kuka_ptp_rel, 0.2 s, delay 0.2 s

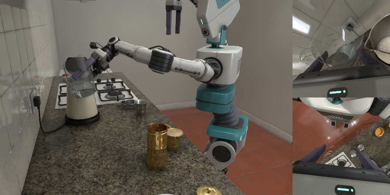R joints 160 -10 -112 47 -17 115 -120, 301 55 431, 0 0 -100, 0 100 0, 128. L joints 127 65 -118 92 -132 99 39, 516 618 238, 24 80 -55, 49 -59 -64, 115. Torso joints 349. Camera -182 1325 492, 43 -84 -32, -89 -46 0

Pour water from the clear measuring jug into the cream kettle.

R: PTP_REL {A1 0.05, A2 -0.03, A3 0.03, A4 0.00, A5 0.02, A6 0.00, A7 0.05}
L: PTP_REL {A1 0.41, A2 -0.25, A3 -0.34, A4 0.48, A5 -0.55, A6 -0.88, A7 -4.09}
L: GRIP(105.0)
